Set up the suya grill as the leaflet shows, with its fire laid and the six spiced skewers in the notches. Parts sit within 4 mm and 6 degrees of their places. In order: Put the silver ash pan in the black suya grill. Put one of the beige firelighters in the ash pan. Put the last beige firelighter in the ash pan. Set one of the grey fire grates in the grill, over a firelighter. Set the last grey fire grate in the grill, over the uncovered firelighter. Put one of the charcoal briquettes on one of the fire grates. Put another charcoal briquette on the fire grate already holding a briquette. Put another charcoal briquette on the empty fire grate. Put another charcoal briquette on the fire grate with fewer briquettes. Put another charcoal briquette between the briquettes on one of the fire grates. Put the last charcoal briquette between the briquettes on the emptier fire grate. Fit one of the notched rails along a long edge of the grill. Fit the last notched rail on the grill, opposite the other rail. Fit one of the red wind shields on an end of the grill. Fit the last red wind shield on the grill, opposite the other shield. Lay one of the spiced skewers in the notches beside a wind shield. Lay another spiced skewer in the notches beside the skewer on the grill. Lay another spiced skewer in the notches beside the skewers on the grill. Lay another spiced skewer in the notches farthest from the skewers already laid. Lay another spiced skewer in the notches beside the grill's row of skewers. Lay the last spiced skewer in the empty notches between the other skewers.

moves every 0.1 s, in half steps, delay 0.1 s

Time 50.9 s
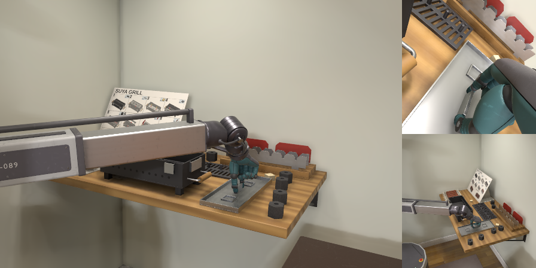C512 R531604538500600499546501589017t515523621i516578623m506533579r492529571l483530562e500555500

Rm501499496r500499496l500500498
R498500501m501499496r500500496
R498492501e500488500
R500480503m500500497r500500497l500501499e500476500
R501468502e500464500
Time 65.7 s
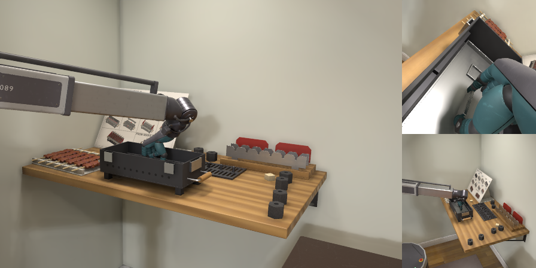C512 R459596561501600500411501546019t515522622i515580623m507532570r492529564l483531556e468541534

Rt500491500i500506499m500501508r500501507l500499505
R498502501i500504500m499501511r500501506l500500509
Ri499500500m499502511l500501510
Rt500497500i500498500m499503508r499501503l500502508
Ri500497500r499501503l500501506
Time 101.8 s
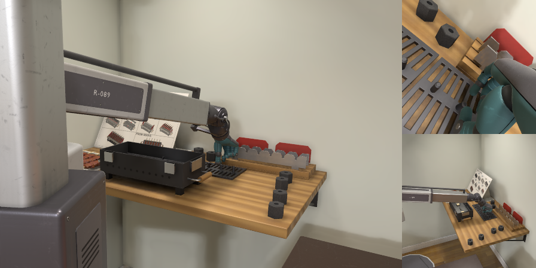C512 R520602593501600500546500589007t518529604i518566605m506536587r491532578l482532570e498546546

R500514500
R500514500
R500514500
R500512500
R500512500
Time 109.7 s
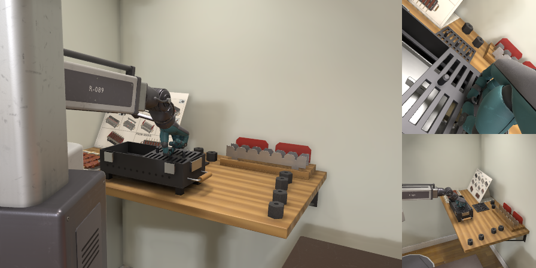C512 R476584552501600502544498590000t517538605i519556603m507532570r492528564l483531556e455530502

R504508499497500502500
R504508499496500501500
R506508501494500502500
R504508502
R503508500497500502500
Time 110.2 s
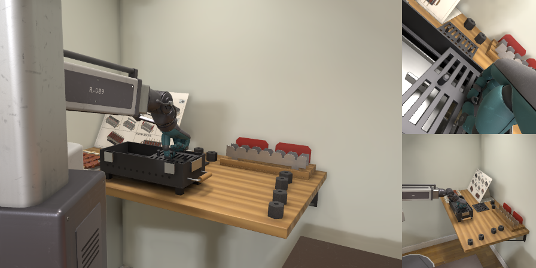C512 R477587551500600498544502590000t517538605i519556603m507532570r492528564l483531556e457532504

R503508500497500502500
R503508500497500502500
R502508499
R500508500498500501500
R500510500
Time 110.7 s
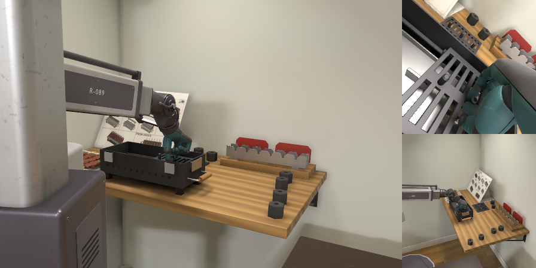C512 R477590551498600496544505590000t517538605i519556603m507532570r492528564l483531556e458534505

R501510502497500500500
R501506502
R500504500498500501500
R500504500
hold
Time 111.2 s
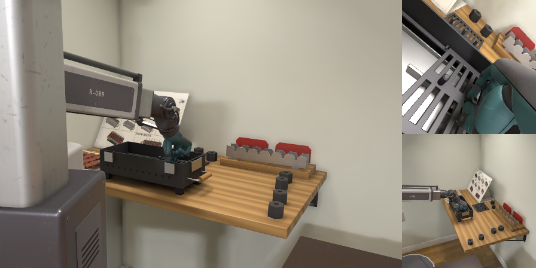C512 R477592551497600494544507590000t517538604i519556604m507532570r492528564l483531556e459535506

R500498500
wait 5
R500502500t503516489i503487492r500500499
Rt500502499i500499499r500500499
Rt500499500i500501500r499500500
Rr499500500
Rt500499499r500500499
Rt500499499i500500499r501500500
Rt500496500i499503501
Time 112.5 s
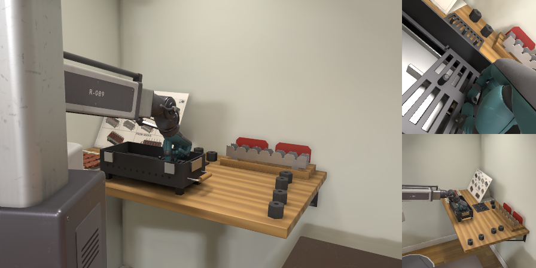C512 R477592551497600494544507590000t517536605i519558604m507533570r492528564l483531556e459535506

Rt499492499i498509501m500501507r500500504l500499505
Rt500491500i498511501m500501506r499501509l500500509
Rt500496499i499506500m500502511l500500506
Rt501500500i500501500m500502506l500502509
Ri500498500m500503505r500501503
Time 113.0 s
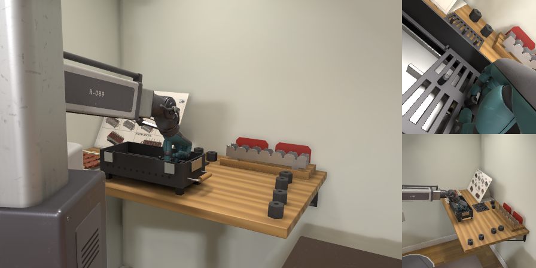C512 R477592551497600494544507590009t517527604i517568605m507534579r492529573l483530564e459535506

Rt500501500m500501503r500501503
Rt500501500m499501503r500501502
Rr499501502l500501502
Rm500501503l500501502
hold
R500498503
R498484501m500500502
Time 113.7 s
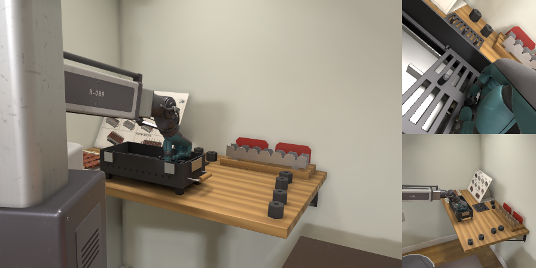C512 R477592551497600494544507590007t518529604i518567605m507536585r491531578l482532570e459535506

R501466504
R503446513
R504442535502500499500
R506452566
R510470591502500499500
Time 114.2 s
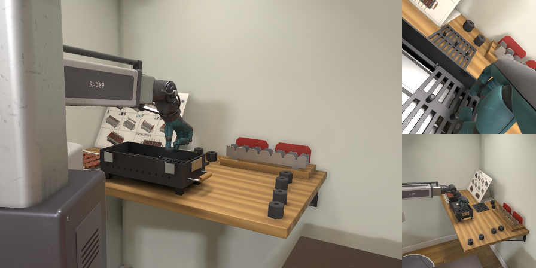C512 R478580557498600494544506590007t518529604i518567605m507536587r491531579l482532570e459526509

R512486603504500499500
R511498605
R511506605504502499500
R511514605
R511522605506500498500
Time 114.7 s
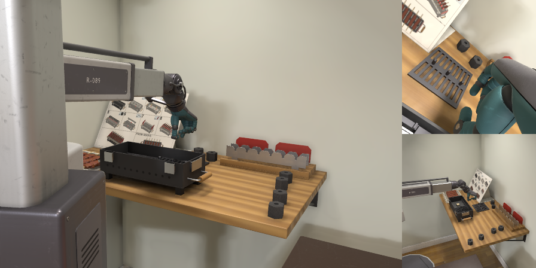C512 R481577585498600496545504589007t518529604i518567605m507536587r491531579l482532570e463523535

R512536603
R511552593503502498500
R509568577503502498500
R506580553504500499500
R503578530504500499500
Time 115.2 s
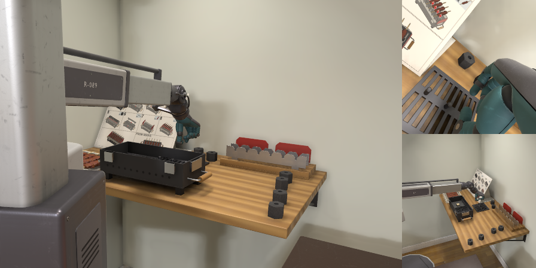C512 R484589609500600499545501589007t518529604i518567605m507536587r491531579l482532570e466533559

R501556512
R500534503
R500516500
hold
hold
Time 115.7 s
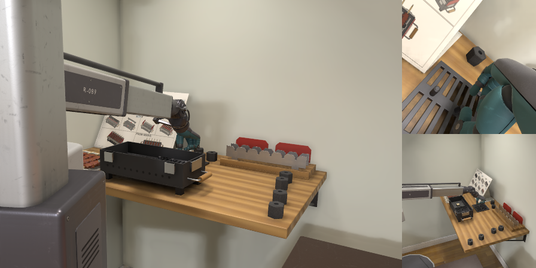C512 R484600612500600500545500589007t518529604i518567605m507536587r491531579l482532570e467545563

R500504500
R500506497
R500510497
R502512499
R502512499
R502512499499500498500
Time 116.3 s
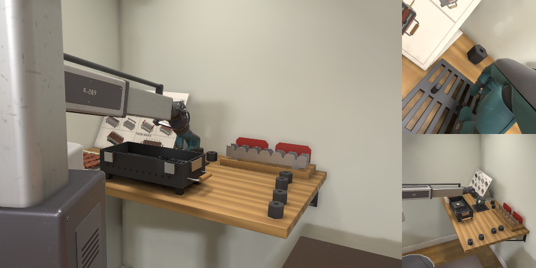C512 R484601612500600500545500589007t518529604i518567605m507536587r491531579l482532570e467546562

R502514499
R500514500
R500514500
R500514500
R500514500
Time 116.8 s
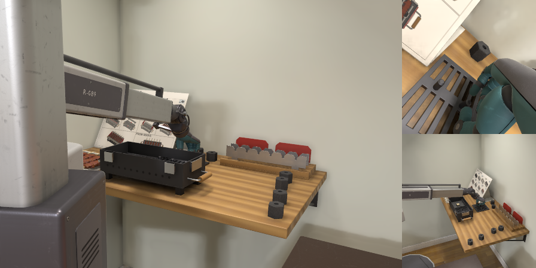C512 R484604612501600500545500589007t518529604i518567605m507536587r491531579l482532570e467549563

R500514500
R500514500
R500512500
R501510502
R501508502
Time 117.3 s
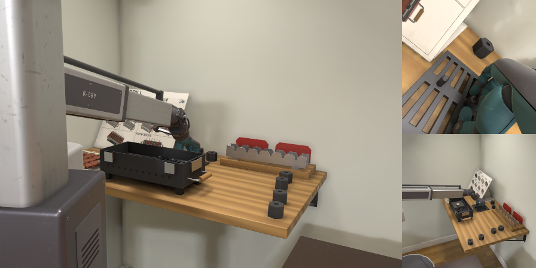C512 R484608611501600500545500589007t518529604i518567605m507536587r491531579l482532570e467551563

R500508500
R500510500
R500502500
hold
hold
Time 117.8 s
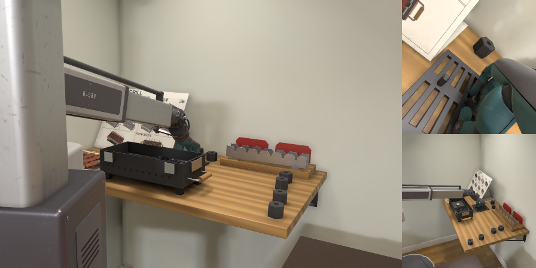C512 R485608612501600500545500589007t518529604i518566605m507536587r491531579l482532570e467552563

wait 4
R500500500
hold
hold
hold
Rt500503500i501496500
Rt500505500i501495499
Ri501495499
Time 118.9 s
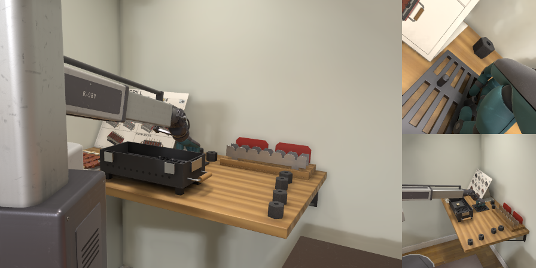C512 R485608612501600500545500589005t518530604i518564605m507536587r491531579l482532570e467552563

Ri501495499
Ri501495499
Rt500502500i501495499
Rt500503500i500495499
Rt500502500i500499500
Rt501509495i502491494m500499498r500499497l501500499
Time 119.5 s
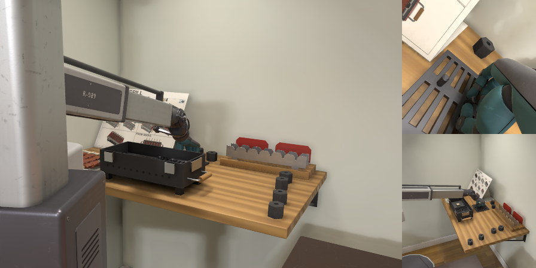C512 R485608612501600500545500589000t518535605i519557604m507536587r491531579l482532570e467552563

Rt502518487i504483486m500498496r501499496l501499496
Rt503524481i504478479m500498496l502499496
Rt504523482i503480481m500498496r500499496l502499496
Rt505522485i504481484m500498496r500499496l502500496
Rt505523483i505480482m500498496r500499496l501499496
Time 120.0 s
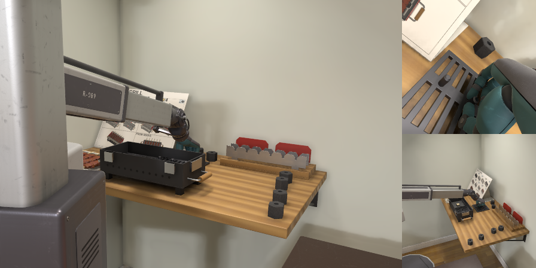C512 R484608612501600499545500589000t516537604i520555603m507534582r492530575l483531566e467552563

Rt505525480i505478480m500499496r500499496l501499496
Rm500499496r500499496l500499496
Rm500499496r500499496
R503498500m500499496r500499496
R503486500m500500496r500499496l500501499
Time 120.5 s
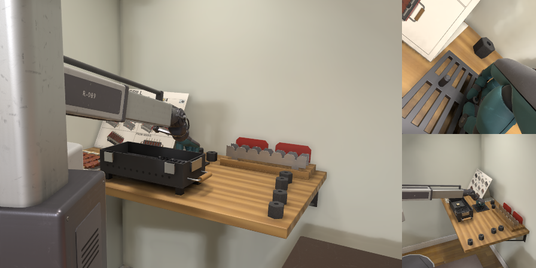C512 R484608611501600499545500589000t516538604i520555604m507532576r492529569l483530559e467552563

R500468500
R499446498
R496428495t506525478m500501498r500501497l501501499
R492404493
R485396487501500502500
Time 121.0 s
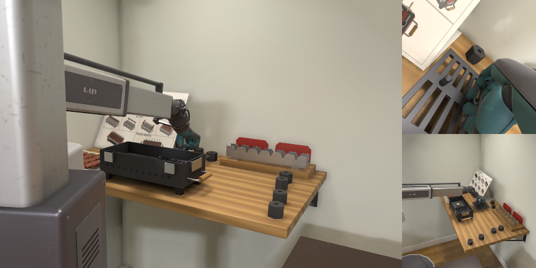C512 R484597611501600500546500589000t516538605i520555604m507532572r492528566l483531557e467542562

R477396477503500500500
R467406465
R454422454502500499500
R442444442
R431470432
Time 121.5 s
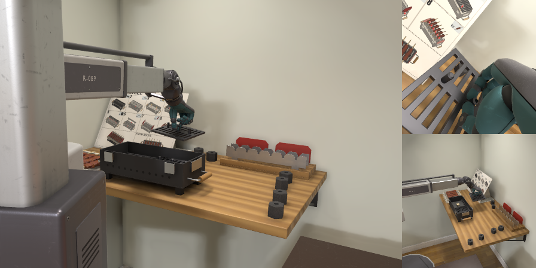C512 R477572604501600501546498589000t518538605i520555604m507533571r492529565l484531556e459521553

R428494427501500502500
R428510427503500500500
R427518425
R427520425
R434522432
